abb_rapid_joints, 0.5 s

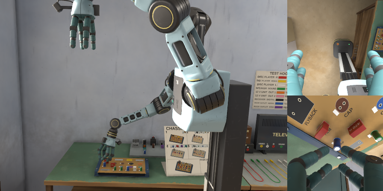R joints 10 51 -27 73 74 -51 -139, 472 -396 81, 30 27 -92, -66 75 0, 19, tips 18 -18 131, 19 18 131, -19 14 129, -19 -14 129. L joints 156 14 -139 56 -28 110 -65, 461 181 730, 0 0 -100, 0 -100 0, 112, tips 19 66 131, 19 -66 131, -19 -66 131, -19 66 131. Torso joints 856. Base. Camera 296 959 702, -4 -99 -17, -100 3 3
T_ROB_R: MoveAbsJ [9.6,51.4,-26.5,72.9,74.3,-51.1,-138.7], vmax, fine, tool0;
T_ROB_R: g_MoveTo 19.4;
T_ROB_R: Set_thumb [18.2,-17.6,130.6];
T_ROB_R: Set_index [18.6,18.1,130.9];
T_ROB_R: Set_middle [-18.6,13.6,128.9];
T_ROB_R: Set_ring [-18.6,-13.7,129.1];
T_ROB_L: MoveAbsJ [155.7,14.1,-139.5,56.4,-27.7,110.4,-65.3], vmax, fine, tool0;
T_ROB_L: g_MoveTo 111.7;
T_ROB_L: Set_thumb [18.6,66.1,131.0];
T_ROB_L: Set_index [18.6,-66.1,131.0];
T_ROB_L: Set_middle [-18.6,-66.1,131.0];
T_ROB_L: Set_ring [-18.6,66.1,131.0];
Set_torso [856.2];
Set_base [0.0,0.0,0.0];

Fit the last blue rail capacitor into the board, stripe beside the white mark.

T_ROB_R: MoveAbsJ [-15.0,64.5,-13.3,78.6,86.7,-38.9,-132.0], vmax, fine, tool0;
T_ROB_R: g_MoveTo 25.3;
T_ROB_R: Set_thumb [18.2,-20.7,131.1];
T_ROB_R: Set_index [18.6,21.1,130.9];
T_ROB_R: Set_middle [-18.6,20.6,130.9];
T_ROB_R: Set_ring [-18.6,-20.7,131.1];
T_ROB_L: MoveAbsJ [155.7,14.1,-139.5,56.4,-27.7,110.4,-65.4], vmax, fine, tool0;
